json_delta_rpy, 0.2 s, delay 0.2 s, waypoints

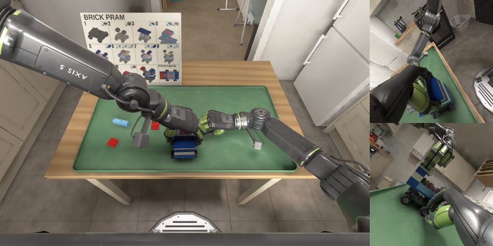R 433 -52 34, -2 70 -71, -3 71 70, 12, tips 15 33 125, 24 60 125, 6 60 125, -10 40 66, -21 39 59. L 344 1 139, 1 -2 -100, -6 100 -2, 57, tips 15 -10 124, 24 -82 125, 6 -82 124, -10 -43 56, -22 -42 51. Base. Head 0 55. Camera 91 1 594, 57 0 -82, 0 -100 0

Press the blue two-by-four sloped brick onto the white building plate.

{"right": {"position": {"x": 0.0, "y": -0.8, "z": -4.9}, "rotation": {"roll": -0.6, "pitch": 0.1, "yaw": 0.1}, "grip": 0.00, "thumb": {"thumb_x": 0.0, "thumb_y": 0.2, "thumb_z": -0.6}, "index": {"index_x": -1.8, "index_y": -7.3, "index_z": -2.1}, "middle": {"middle_x": 0.0, "middle_y": -0.7, "middle_z": 0.1}, "ring": {"ring_x": -0.1, "ring_y": 0.2, "ring_z": -0.2}, "little": {"little_x": 0.3, "little_y": 0.0, "little_z": 0.1}}, "left": {"position": {"x": 1.1, "y": 1.2, "z": 2.1}, "rotation": {"roll": 0.5, "pitch": 0.4, "yaw": 0.1}, "grip": 0.44, "thumb": {"thumb_x": 3.5, "thumb_y": -44.9, "thumb_z": -12.6}, "index": {"index_x": -1.8, "index_y": 21.2, "index_z": -3.2}, "middle": {"middle_x": -0.5, "middle_y": 19.0, "middle_z": -3.7}, "ring": {"ring_x": -0.1, "ring_y": -0.2, "ring_z": 0.0}, "little": {"little_x": 0.7, "little_y": 0.8, "little_z": 0.6}}, "base": {"forward": -0.1, "left": 0.2, "turn_left": 0.0}, "head": {"pan": 0.1, "tilt": -0.1}}
